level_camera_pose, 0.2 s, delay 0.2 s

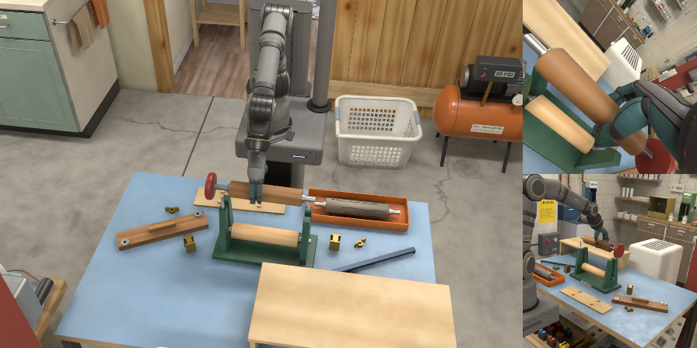R -10 945 942, 0 100 0, -20 0 -98, 35, tips 13 15 104, 21 62 106, 6 63 106. Base. Camera 2024, 0 68 73, 100 0 0
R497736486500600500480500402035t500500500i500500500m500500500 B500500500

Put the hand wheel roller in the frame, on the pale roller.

R497741485500600500481500402019t501521495i499489497m500488496
